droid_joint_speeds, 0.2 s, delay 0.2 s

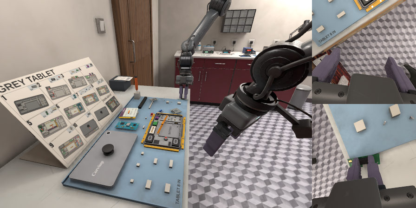R joints -22 49 -34 89 -32 -15 2, 158 -290 23, 5 37 -93, 95 -32 -8, 17. L joints -57 20 -3 122 -24 -46 -12, 110 213 138, 18 -22 -96, -77 -64 0, 94. Torso joints 726. Base. Camera 254 511 395, 7 -88 -47, -100 -8 -1

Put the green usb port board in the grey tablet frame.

[0.46, 0.23, -0.78, 0.02, 0.33, 0.13, 0.35, 0.84, 0.00, 0.00, 0.00, -0.01, 0.00, 0.00, 0.00, 0.01, 0.002, 0.000, 0.000, 0.00]
